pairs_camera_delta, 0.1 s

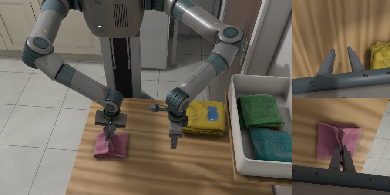R -169 184 1358, -15 66 74, -99 -13 -9, 7. L 116 185 1262, 1 68 74, 9 -74 67, 40. Base. Camera 1184, -1 -68 -74

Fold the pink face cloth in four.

R: position x=+14 y=+9 z=+10 rotation rx=+0.1 ry=-2.6 rz=+2.4 grip=-1 | L: position x=-1 y=+0 z=+0 rotation rx=+0.0 ry=+0.1 rz=-0.1 | base forward=+0 left=+0 turn_left=+0.0
